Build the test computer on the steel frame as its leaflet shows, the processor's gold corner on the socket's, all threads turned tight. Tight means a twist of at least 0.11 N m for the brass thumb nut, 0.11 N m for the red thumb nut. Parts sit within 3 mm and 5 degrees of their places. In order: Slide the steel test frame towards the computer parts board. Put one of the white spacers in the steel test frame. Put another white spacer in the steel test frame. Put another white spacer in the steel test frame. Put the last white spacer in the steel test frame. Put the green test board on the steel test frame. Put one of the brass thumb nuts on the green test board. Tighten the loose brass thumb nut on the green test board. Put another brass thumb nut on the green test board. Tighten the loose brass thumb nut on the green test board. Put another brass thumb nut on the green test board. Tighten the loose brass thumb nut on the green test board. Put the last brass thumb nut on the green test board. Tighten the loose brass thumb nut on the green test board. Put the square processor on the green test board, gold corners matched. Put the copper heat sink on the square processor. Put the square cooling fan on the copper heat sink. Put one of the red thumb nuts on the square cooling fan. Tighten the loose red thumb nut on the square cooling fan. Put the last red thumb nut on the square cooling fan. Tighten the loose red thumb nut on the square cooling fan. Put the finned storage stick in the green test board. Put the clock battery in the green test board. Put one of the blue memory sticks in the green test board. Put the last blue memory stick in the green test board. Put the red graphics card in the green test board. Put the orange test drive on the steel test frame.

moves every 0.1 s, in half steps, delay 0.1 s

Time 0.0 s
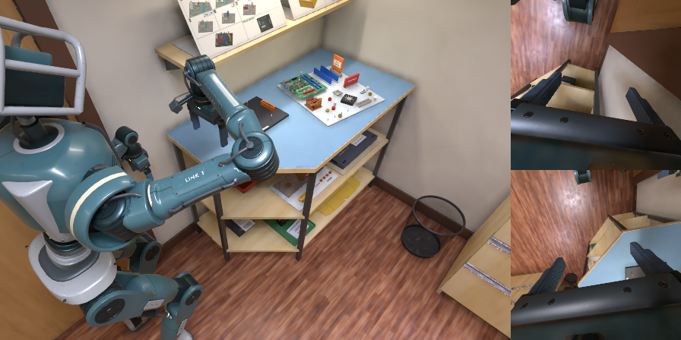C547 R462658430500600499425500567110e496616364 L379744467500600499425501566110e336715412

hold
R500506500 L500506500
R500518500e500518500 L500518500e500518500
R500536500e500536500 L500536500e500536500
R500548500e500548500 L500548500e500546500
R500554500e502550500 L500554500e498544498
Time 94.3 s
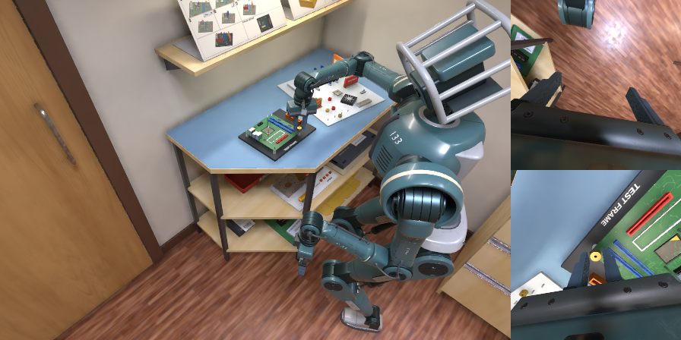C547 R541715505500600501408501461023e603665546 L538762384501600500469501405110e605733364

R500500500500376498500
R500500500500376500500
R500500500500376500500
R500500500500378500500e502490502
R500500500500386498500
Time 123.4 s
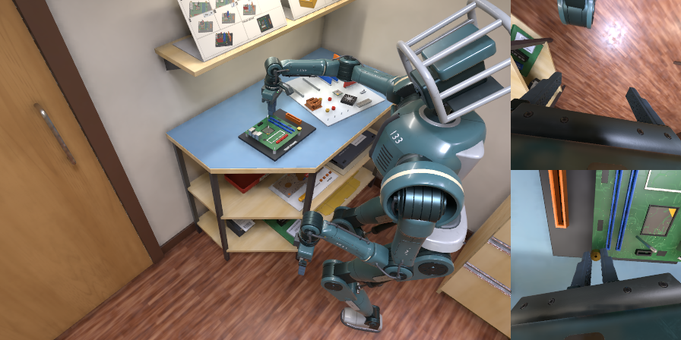C547 R513714531500600500442500419016e588666538 L538762384501600500469501405110e605733364

R498502500500622500500
R498502500500624500500
R500502500500626500500
R500500500500624500500
R500502500500624500500
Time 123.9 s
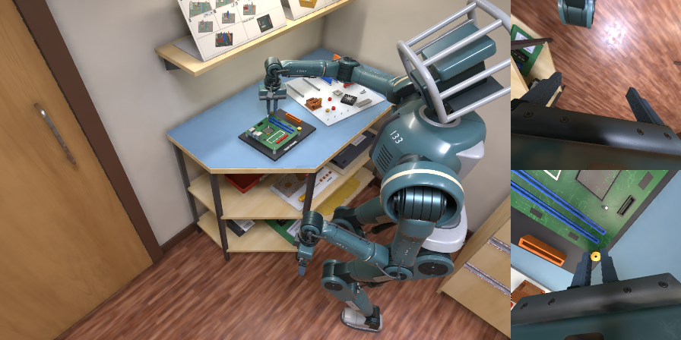C547 R513714531500600500401500515016e588667538 L538762384501600500469501405110e605733364

R500502500500624500500
R500502500500626500500
R500502500500624500500
R500502500500624500500
R500502500500624500500
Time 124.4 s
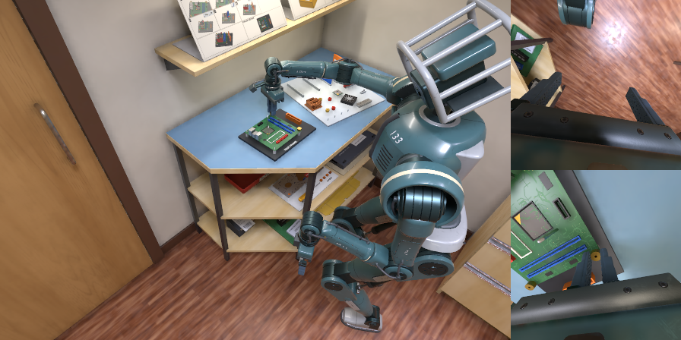C547 R513714531500600500469500595016e587669537 L538762384501600500469501405110e605733364

R500502500500624500500
R500502500500624500500
R500502500500626500500
R500502500500626500500
R500502500500624500500
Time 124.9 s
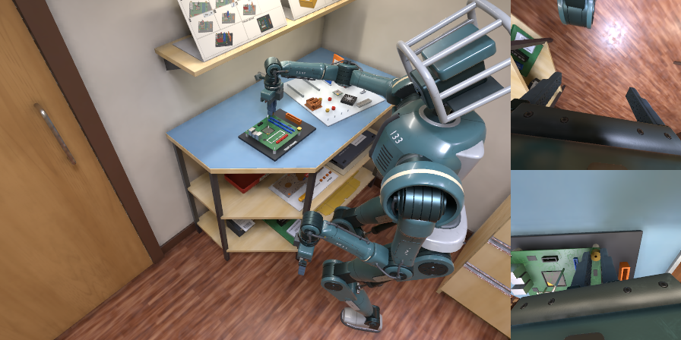C547 R513714532501600500564499577016e587671537 L538762384501600500469501405110e605733364

R500502498500624500500
R500502498500624500500
R500502498500624500500
R500502498500624502500
R500502498500622502500
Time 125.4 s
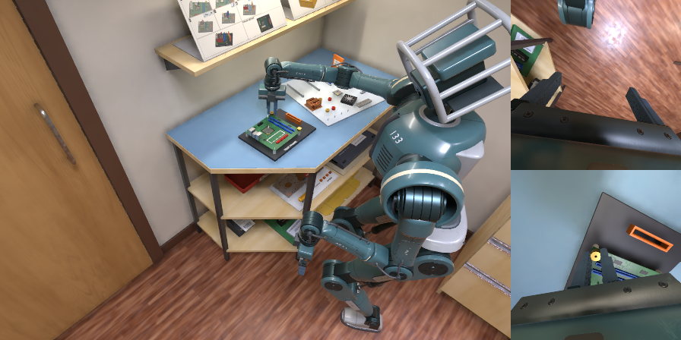C547 R513714532500600500594500466016e587673536 L538762384501600500469501405110e605733364

R500502498498612500500
R500502498498598500500
R500502498500560500500
hold
hold
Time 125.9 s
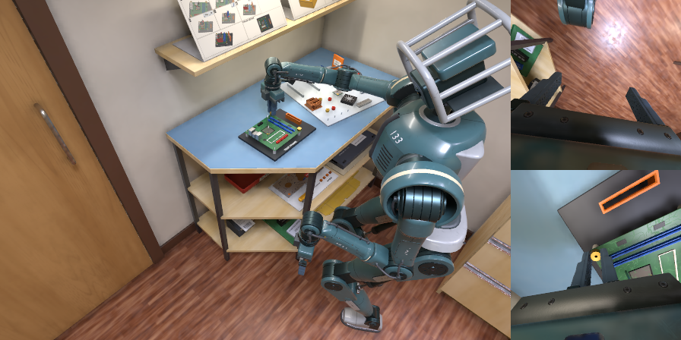C547 R513714532501600500552500415016e586675535 L538762384501600500469501405110e605733364

hold
R498502500500472500510
R498502498500440500508
R500498500500410500500
R500498500500392500500
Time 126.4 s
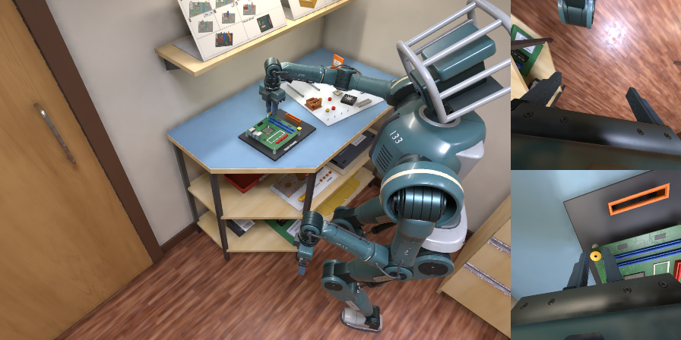C547 R513715531501600500580499439024e586674535 L538762384501600500469501405110e605733364

R500500502500382500500
R500500502500378500500
R500498500500378500500
R500500498500378500500
R500500500500378500500
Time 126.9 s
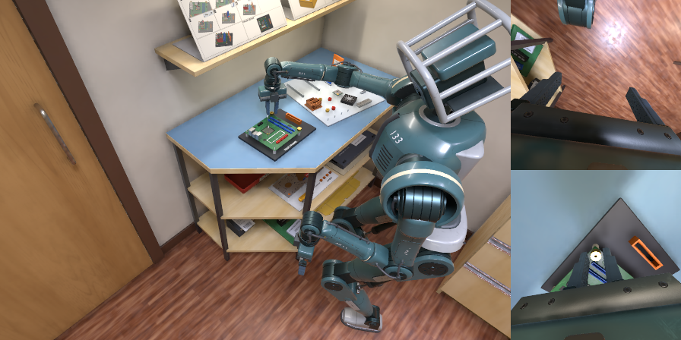C547 R513715531501600500591499541024e587671537 L538762384501600500469501405110e605733364

R500500500500376500500
R500500500500378500500
R500500500500378500500
R500500500500378500500
R500500500500378500500
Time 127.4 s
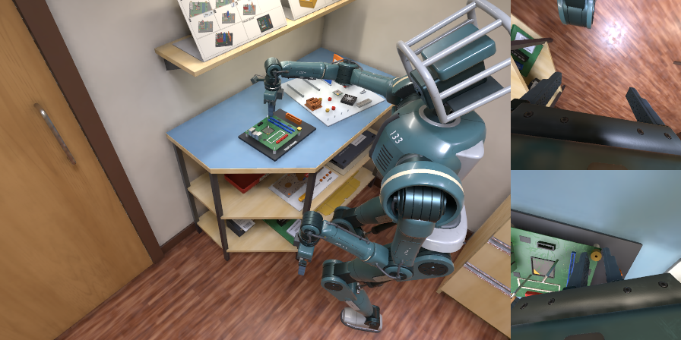C547 R513715531500600500506500600024e587669537 L538762384501600500469501405110e605733364

R500500500500378500500
R500500500500376500500
R500500500500378500500
R500500500500378500500
R500498500500378500500
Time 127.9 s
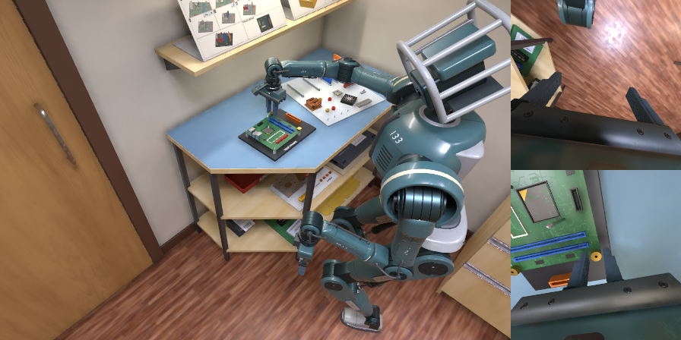C547 R513715531500600500414500551024e588667538 L538762384501600500469501405110e605733364

R500500500500378500500
R500500500500378500500
R500500500500378500500
R500500500500376500500
R500500500500378500500
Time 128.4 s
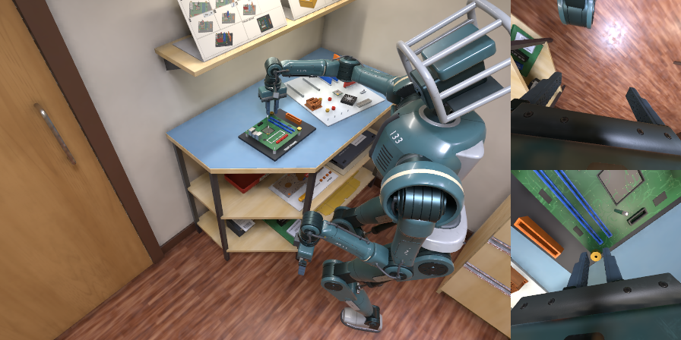C547 R513715531500600500415500447024e588666538 L538762384501600500469501405110e605733364

R500500500502378500500
R500500500502386500500
R500500500500426500500
R500500502500472500500
hold
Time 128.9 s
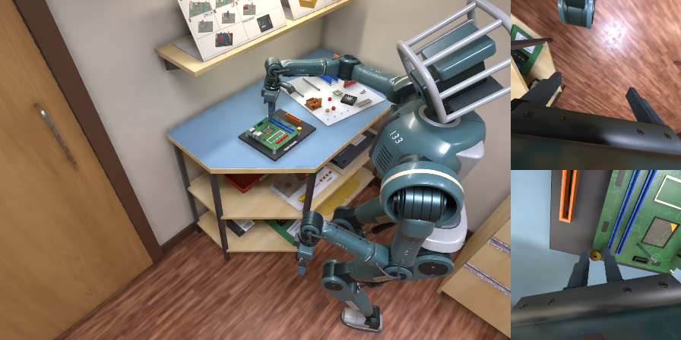C547 R513715531500600500475500403024e588665539 L538762384501600500469501405110e605733364

hold
R500500500500524500485
R500500500500550500500
R500500498500584500500
R500500500500608500500
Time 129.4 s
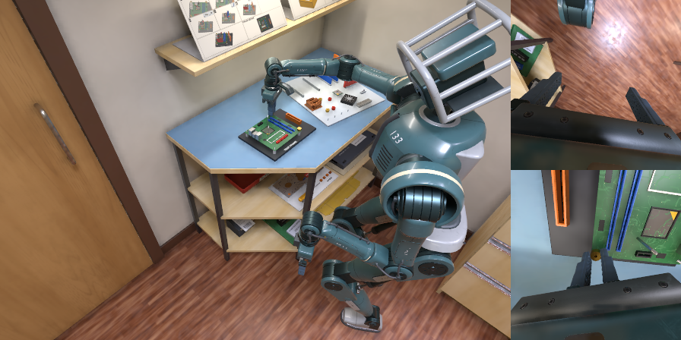C547 R513715531500600500445500417017e588665539 L538762384501600500469501405110e605733364

R500500500500620500500
R500500500498624500500
R500500500498626500500
R500500500500626500500
R500500500500624500500
